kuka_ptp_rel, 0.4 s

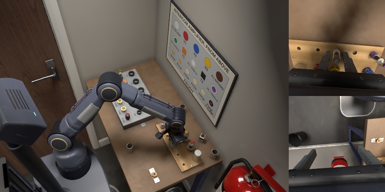R joints -19 -7 -18 107 -22 80 4, 329 -301 222, 0 1 -100, -3 100 0, 110. L joints -24 49 -5 80 -18 60 32, 528 43 49, 0 1 -100, -3 100 0, 33. Torso joints 495. Camera 166 -464 1224, 23 56 -80, 92 -39 0

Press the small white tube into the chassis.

L: GRIP(0.1)
